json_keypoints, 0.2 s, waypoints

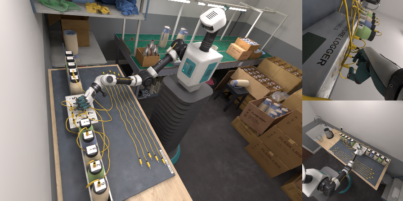R 760 -175 136, 92 -18 -36, 20 98 4, 10, tips 18 30 107, 18 65 107, 7 44 74, -10 40 66, -21 39 60. Base. Camera 879 508 870, -54 -50 -68, -80 57 21
{"arm": {"points": [650.4, -154.3, 178.9, 757.4, -189.9, 135.3, 763.4, -161.0, 136.5], "thumb": [18.0, 29.7, 106.6], "index": [17.6, 64.5, 107.5], "middle": [6.7, 44.0, 73.9], "ring": [-9.7, 39.9, 66.0], "little": [-21.1, 39.3, 59.7]}, "base": [0.0, 0.0, 0.000]}

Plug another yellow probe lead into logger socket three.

{"arm": {"points": [669.5, -156.9, 169.2, 776.3, -193.2, 125.8, 782.4, -165.3, 126.8], "thumb": [18.0, 29.8, 106.6], "index": [17.5, 62.8, 107.3], "middle": [6.7, 43.9, 73.3], "ring": [-9.8, 39.8, 65.9], "little": [-21.7, 39.4, 59.2]}, "base": [-0.1, 0.0, 0.000]}
